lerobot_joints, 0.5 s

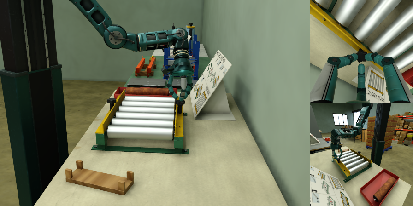R joints -47 32 64 -40 -97 -90, 450 293 155, -1 0 -100, -67 74 1, 24, tips 0 -19 153, 17 10 152, -19 11 154. Torso joints 834. Base. Camera 1078 -813 551, -53 78 -32, 82 57 1
{"j1.pos": -46.6, "j2.pos": 31.7, "j3.pos": 63.8, "j4.pos": -39.7, "j5.pos": -97.2, "j6.pos": -90.3, "grip.pos": 16, "thumb_x.pos": 0.0, "thumb_y.pos": -19.4, "thumb_z.pos": 152.5, "index_x.pos": 16.7, "index_y.pos": 9.7, "index_z.pos": 152.2, "middle_x.pos": -18.8, "middle_y.pos": 10.9, "middle_z.pos": 153.6, "t1.pos": 833.6, "forward.pos": 0.0, "left.pos": 0.0, "turn_left.pos": 0.0}

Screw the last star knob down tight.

{"j1.pos": -42.4, "j2.pos": 19.5, "j3.pos": 84.3, "j4.pos": -19.8, "j5.pos": -69.1, "j6.pos": -148.9, "grip.pos": 15, "thumb_x.pos": 0.0, "thumb_y.pos": -19.5, "thumb_z.pos": 152.4, "index_x.pos": 16.9, "index_y.pos": 10.0, "index_z.pos": 152.6, "middle_x.pos": -17.2, "middle_y.pos": 10.1, "middle_z.pos": 152.9, "t1.pos": 833.7, "forward.pos": -0.1, "left.pos": 0.0, "turn_left.pos": 0.0}
